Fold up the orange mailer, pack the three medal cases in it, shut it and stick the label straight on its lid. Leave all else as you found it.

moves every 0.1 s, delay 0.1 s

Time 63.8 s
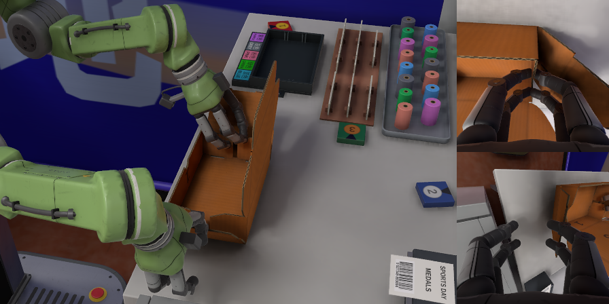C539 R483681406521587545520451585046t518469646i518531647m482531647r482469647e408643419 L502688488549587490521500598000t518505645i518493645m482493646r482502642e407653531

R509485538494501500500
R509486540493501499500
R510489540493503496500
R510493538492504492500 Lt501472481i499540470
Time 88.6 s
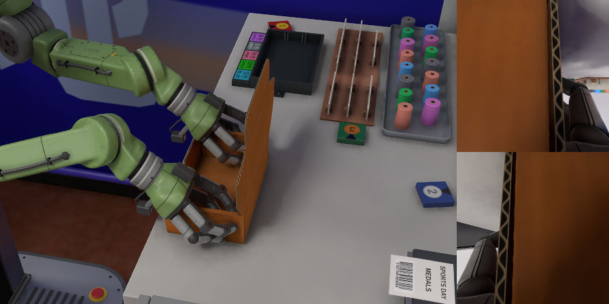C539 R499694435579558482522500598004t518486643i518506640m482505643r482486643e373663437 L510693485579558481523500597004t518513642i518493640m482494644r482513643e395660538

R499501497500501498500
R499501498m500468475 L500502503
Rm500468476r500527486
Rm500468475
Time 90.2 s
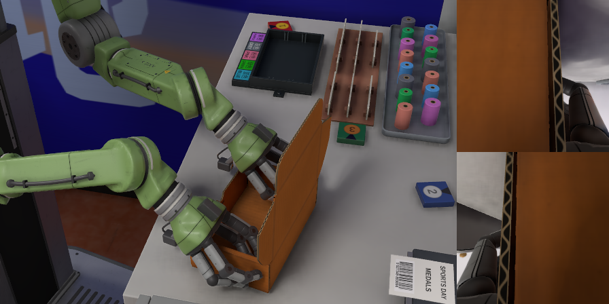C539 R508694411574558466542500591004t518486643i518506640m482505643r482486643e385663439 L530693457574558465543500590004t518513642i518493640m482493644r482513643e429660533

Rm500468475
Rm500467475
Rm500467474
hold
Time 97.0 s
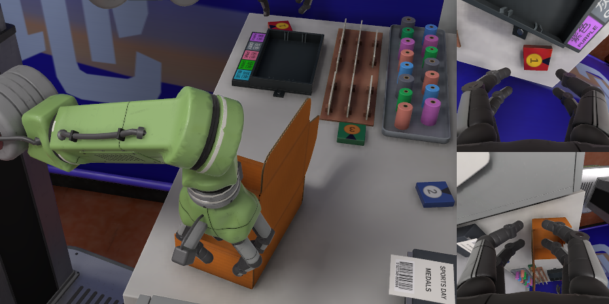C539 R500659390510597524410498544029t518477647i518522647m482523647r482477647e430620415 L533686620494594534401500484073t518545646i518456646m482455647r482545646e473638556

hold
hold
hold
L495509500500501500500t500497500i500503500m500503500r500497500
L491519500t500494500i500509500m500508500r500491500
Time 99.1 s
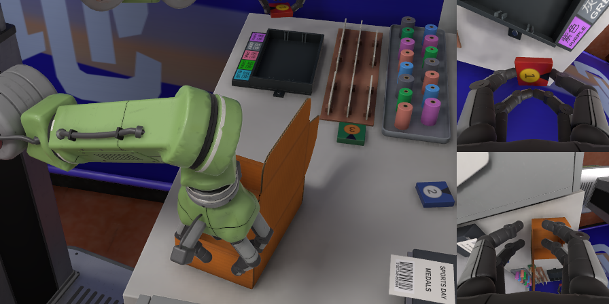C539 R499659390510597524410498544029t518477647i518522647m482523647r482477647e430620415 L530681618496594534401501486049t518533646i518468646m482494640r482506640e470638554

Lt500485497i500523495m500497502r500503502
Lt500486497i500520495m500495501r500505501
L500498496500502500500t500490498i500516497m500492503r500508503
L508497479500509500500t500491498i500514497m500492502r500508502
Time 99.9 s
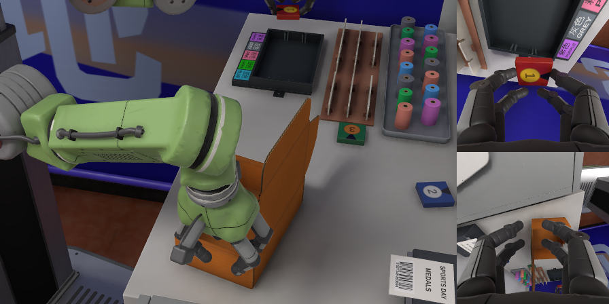C539 R499659390510597524410498544029t518477647i518522647m482523647r482477647e430620415 L536678604503594534400500508050t518533647i518468647m482485644r482515643e468639548

L521496452499523500500t500480495i500529491m500508497r500492497
L520496453499523500500t500483496i500525493m500500501r500500501
L520496453499522500500t500485497i500522494m500496502r500504502
L520496452500522500500t500487497i500519495m500494502r500506502
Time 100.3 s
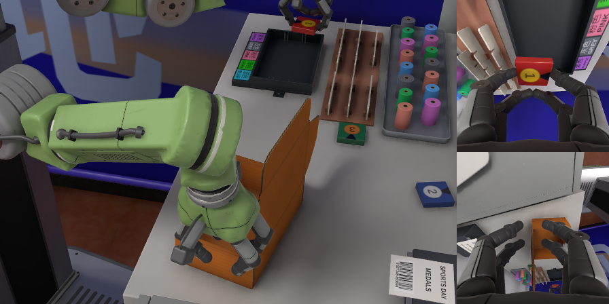C539 R499659390510597524410498544029t518477647i518522647m482523647r482477647e430620415 L546677583514594531409500540049t518533647i518468647m482493641r482507641e468641540

L520495452500522500500t500489498i500517496m500493502r500507502
L519496453499522500500t500490498i500516497m500494502r500506502
L518496453499522500500t500487497i500519495m500499500r500501500
L514496451499522499500t500484496i500524493m500506498r500494498
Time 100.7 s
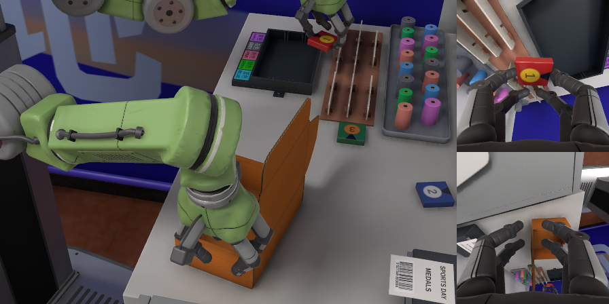C539 R499659390510597524410498544029t518477647i518522647m482523647r482477647e430620415 L555675563523594525426499568050t518534647i518468647m482487643r482514643e469641535

L509496449499522499500t500482496i500527492m500509497r500491497
L501497449499522500500t500481495m500507497
L495497449500522500500t500483496i500525493m500502499r500498499
L490497449500522500500t500485497i500522494m500497501r500503501
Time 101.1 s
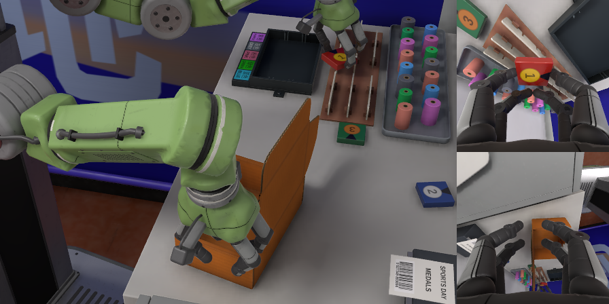C539 R499659390510597524410498544029t518477647i518522647m482523647r482477647e430620415 L560674541530594516452500588049t518533647i518468647m482493641r482507641e468642529

L487497450499522500500t500487497i500519495m500494502r500506502
L485498451499522500500t500488498i500517496m500493503r500507503
L484499451499522500500t500489498m500495502r500505502
L481498452499522500500t500486497i500521495m500501500r500499500
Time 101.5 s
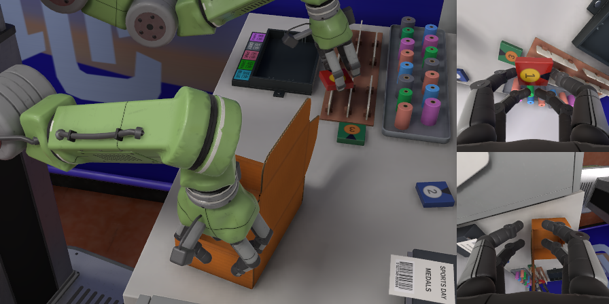C539 R499659390510597524410498544029t518477647i518522647m482523647r482477647e430620415 L555673518534594506484500599049t518533647i518468647m482488643r482512643e463643525

L477497454499522500500t500484496i500523494m500505498r500495498
L472498456500522501500
L469497459500522501500
L466497462499522500500t500485497i500522494m500499500r500501500
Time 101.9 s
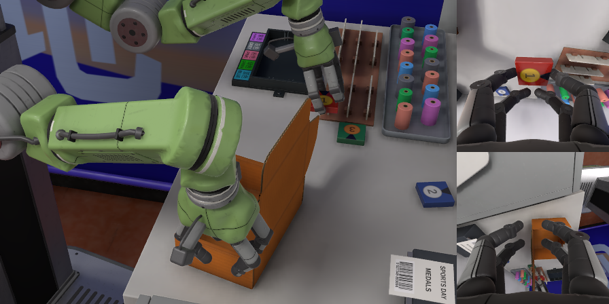C539 R499659390510596524410498544029t518477647i518522647m482523647r482477647e430620415 L546673498534594495516500599049t518533647i518468647m482490642r482510642e457645521

L464498462499521500500t500486497i500520495m500498501r500502501
L465498461500517501500t500487497i500519495m500497501r500503501
L468498459500512501500m500497501r500503501
L472499457499507501500m500498500r500502500
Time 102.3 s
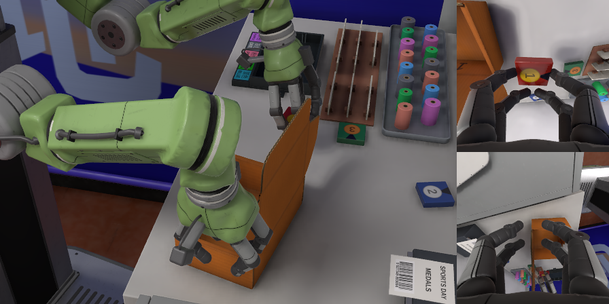C539 R499659390510596524410498544029t518477647i518522647m482523647r482477647e430620415 L531672480531594485545499589049t518533647i518468647m482489642r482511643e449645521

L474500455t500486497i500521494m500501499r500499499
L476499453t500484496i500524493m500504498r500496498
L478499452t500483496i500525493m500505498r500495498
L479501452
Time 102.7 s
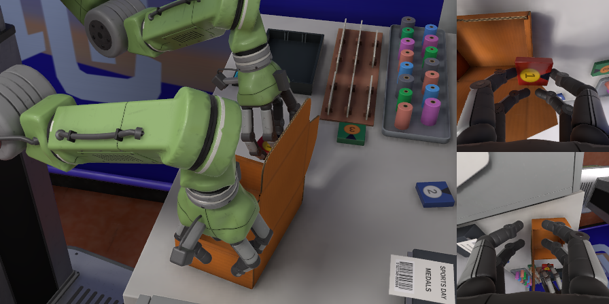C539 R499659390510596524410498544029t518477647i518522647m482523647r482477647e430620415 L520672461529594483550500587049t518533647i518468647m482489642r482511642e447644517

L479505454m500502500r500498500
L482518462t500484496i500524493m500500501r500500501
L487533472t500485497i500522494m500498501r500502501
L493545486t500486497i500520495m500496501r500504501
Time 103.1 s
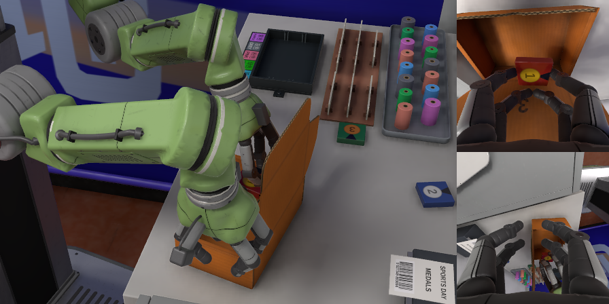C539 R499659390510596524410498544029t518477647i518522647m482523647r482477647e430620415 L511675441529594484550500587049t518533647i518468647m482492641r482508641e449643509

L497548497t500488498i500518496m500495502r500505502
L499536502m500495502r500505502
R499499501 L500521502t500491498i500514497m500499500r500501500
L500509502t500496499i500505499m500501499r500499499
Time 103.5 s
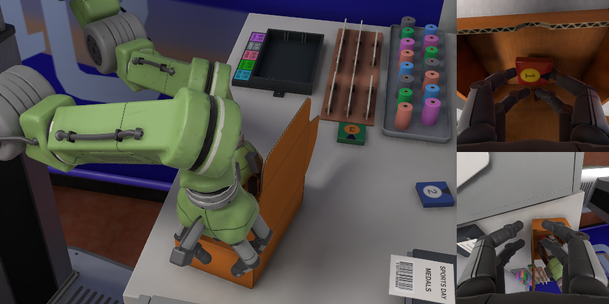C539 R499659390510596524410498544029t518477647i518522647m482523647r482477647e430620415 L510693437529594483550500587050t518534647i518468647m482487643r482513643e447649509

Lt500500499i500499500m500502499r500498499
L500500501t500501500i500499500m500500499r500500499
Lt500501500i500498500m500499500r500501500
Lt500502500i500498500m500497500r500503500
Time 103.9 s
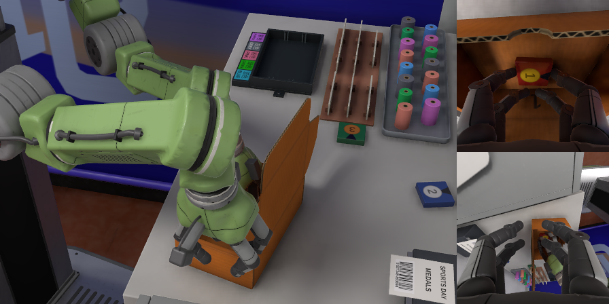C539 R499659390510596524410498544029t518477647i518522647m482523647r482477647e430620415 L510696437529594483550500586053t518535647i518466647m482488642r482512642e447650510

L499497501t500505500i500494500m500491502r500509502
L499485501t500510500i500488500m500478504r500522504
L499471501t500510500i500488500m500474504r500526504
L500464501t500505500i500494500m500479502r500521502
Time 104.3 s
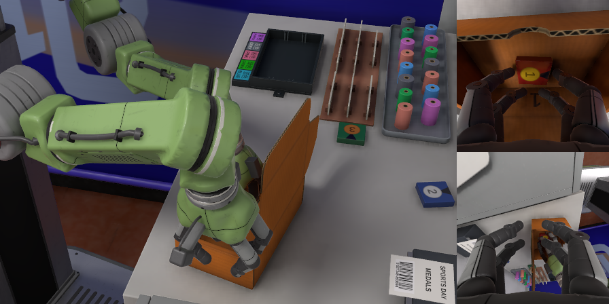C539 R499659390510596524410498544029t518477647i518522647m482523647r482477647e430620415 L510694437529594483550500587065t518541647i518460647m482479644r482522644e447649509

L499462502t500499500i500502500m500490501r500510501
L496459508t500499500i500501500m500493500r500507500
L495459515t500499500
L504471529
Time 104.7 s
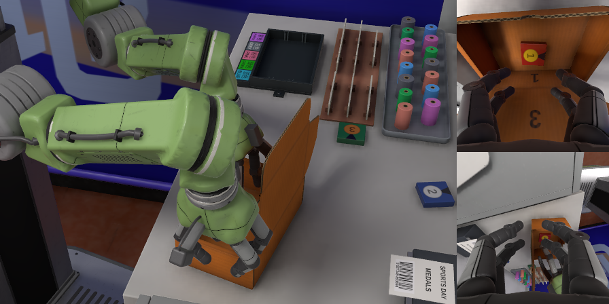C539 R499659390510596524410498544029t518477647i518522647m482523647r482477647e430620415 L509677438529594482550501586073t518545647i518456647m482459647r482542647e448644508

L515486540501502500500m500498500
L519496542501509500500
L520501539500515500500
L519503537500517500500
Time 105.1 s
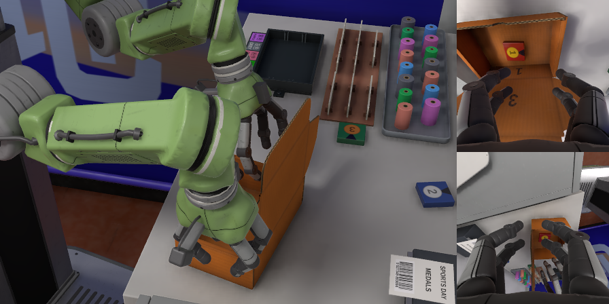C539 R499659390510596524410498544029t518477647i518522647m482523647r482477647e430620415 L514669453528594481555500583074t518545647i518455647m482455647r482544647e447642515

L519503537500518500500
L518502537500518499500
L518502538501518499500
L519502537501518500500
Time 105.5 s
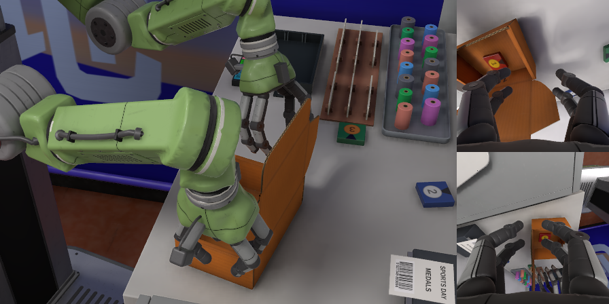C539 R499659390510596524410498544029t518477647i518522647m482523647r482477647e430620415 L522670468522594473575501566074t518545647i518455647m482455647r482545647e448644520

L520503536500518500500
L522505534500518500500
L524507532501517499500
L527510528501517499500
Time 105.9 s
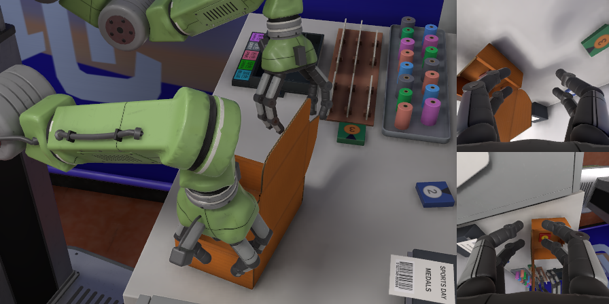C539 R499659390510596524410498544029t518477647i518522647m482523647r482477647e430620415 L531672484514594468590501543074t518545647i518455647m482455647r482545647e454644523

L529513525501518500500
L531514522500518500500
L532515521500518499500
L532515520500517499500
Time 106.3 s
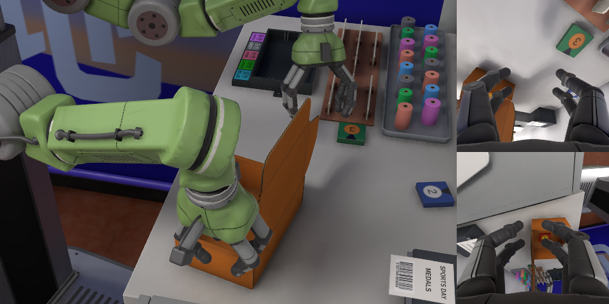C539 R499659390510596524410498544029t518477647i518522647m482523647r482477647e430620415 L543678494505594466598501517074t518545647i518455647m482455647r482545647e467642525

L532515519501517499500
L532516518501518499500
L529515517500516499500
L518508511500510498500
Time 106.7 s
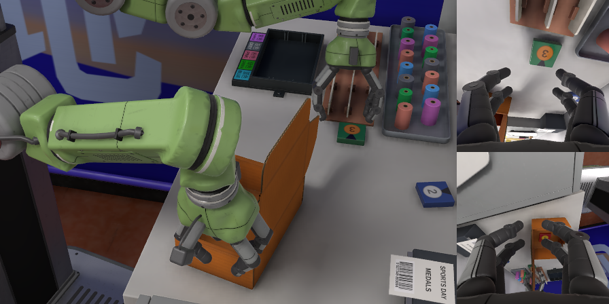C539 R499659390510596524410498544029t518477647i518522647m482523647r482477647e430620415 L557685503495594466600502490074t518545647i518455647m482455647r482545647e484638527

L505502504
Le502510498
hold
Le503505498
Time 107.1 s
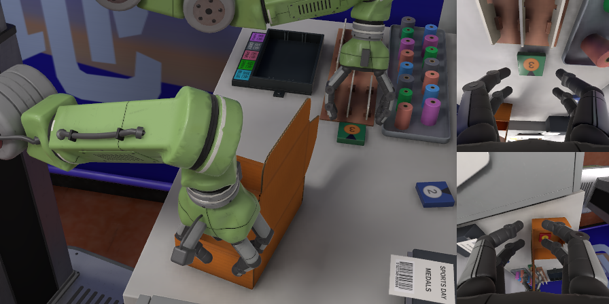C539 R499659390510597524410498544029t518477647i518522647m482523647r482477647e430620415 L562687506493594466598500481074t518545647i518455647m482455647r482545647e489637528

hold
hold
hold
hold
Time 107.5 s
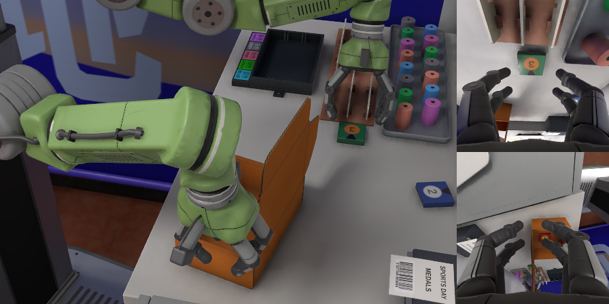C539 R499659390510596524410498544029t518477647i518522647m482523647r482477647e430620415 L562687506494594466598500481074t518545647i518455647m482455647r482545647e489638528

hold
L497498500
hold
hold
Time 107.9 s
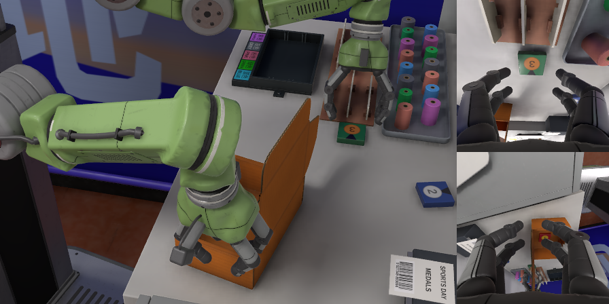C539 R499659390510596524410498544029t518477647i518522647m482523647r482477647e430620415 L562687506494594466598500482074t518545647i518455647m482455647r482545647e489638528

hold
L498508499500501500500i500501500m500501500r500499500
L497517498500502500500t500493499i500510499m500510499r500490499
L497521497t500498500i500502500m500502500r500498500
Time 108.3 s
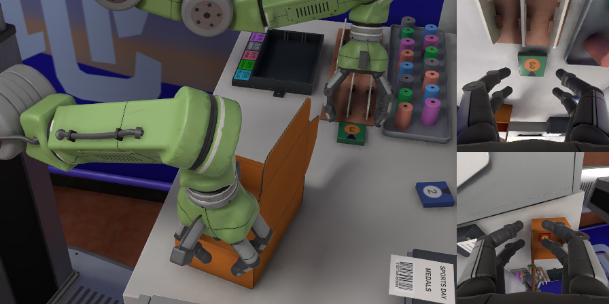C539 R499659390510596524410498544029t518477647i518522647m482523647r482477647e430620415 L561690506493594467598500481073t518545647i518456647m482456647r482544647e489639528

L497519497t500496500i500505500m500506500r500494500
L498513499t500488499i500516498m500516498r500484498
Lt500495500i500505500m500505500r500495500
L499500500t500493500i500505500m500504500r500496500
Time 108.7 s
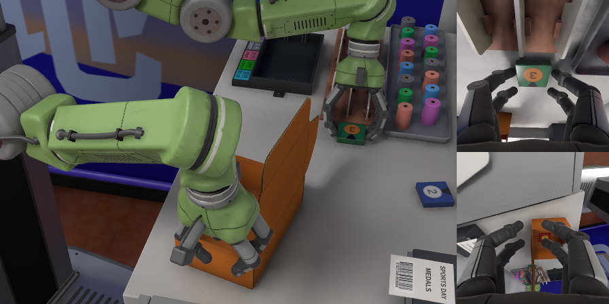C539 R499659390510597524410498544029t518477647i518522647m482523647r482477647e430620415 L561697505493594467598500480052t518535646i518467646m482469646r482531646e488642527

Lt500499500m500501501r500499501
Lt500489498i500517497m500516497r500485497
Lt500481495i500529491m500527492r500473492
Lt500476493i500535487m500530488r500469488
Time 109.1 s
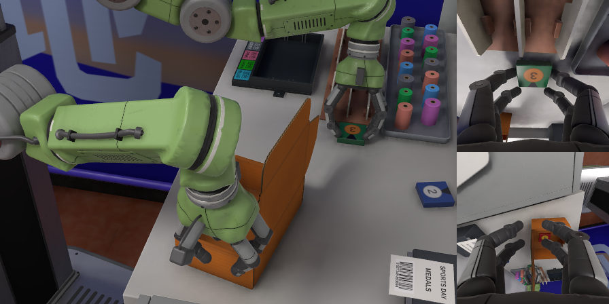C539 R499659390510596524410498544029t518477647i518522647m482523647r482477647e430620415 L561697505493594467598500480050t518534646i518468647m482472646r482528646e488642527

L499496501m500530488
L499482505
L498466508i500533488e502491503
L488463502500499500500e495495500
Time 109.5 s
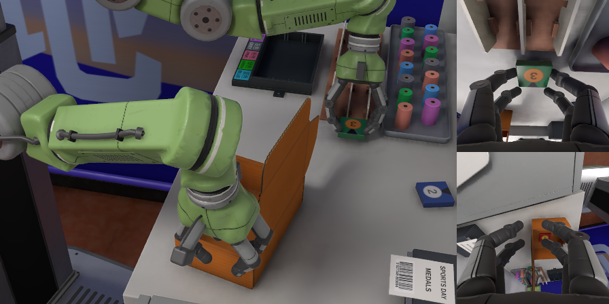C539 R499659390510597524410498544029t518477647i518522647m482523647r482477647e430620415 L561692506493594466598500480049t518533646i518469646m482472646r482528646e488641528

L478469491500497500500
L472478483500492501500
L472485480500487501500
L472487479500484501500
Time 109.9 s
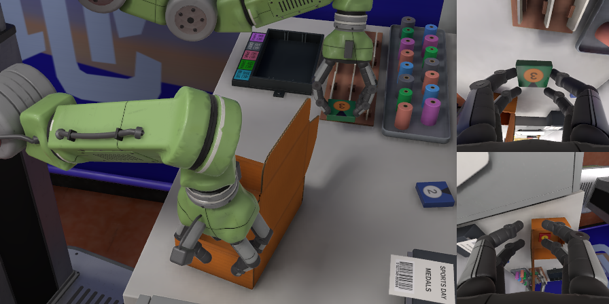C539 R499659390510597524410498544029t518477647i518522647m482523647r482477647e430620415 L552680502496594466599500489049t518533646i518469646m482472646r482528646e481641527

L473487479500483501500
L473487480500483501500
L473488480499483500500
L472488480499484500500
